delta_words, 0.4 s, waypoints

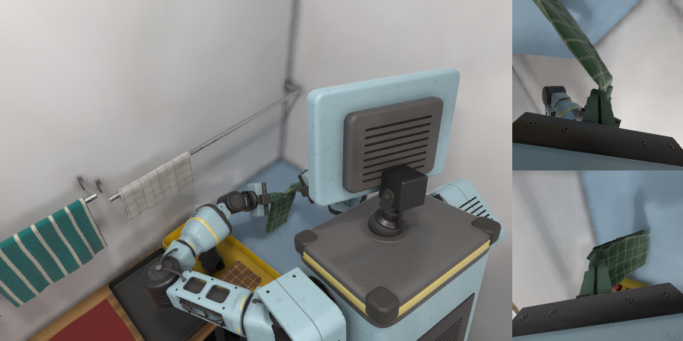R 161 857 796, -52 65 55, 46 76 -46, 2. L 100 857 751, 78 38 49, -11 -69 71, 2. Base. Camera 1099, 2 70 72, 100 -2 0

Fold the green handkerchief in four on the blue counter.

R left 2 down 5 away 2 open 1 L left 2 down 5 away 2 open 2
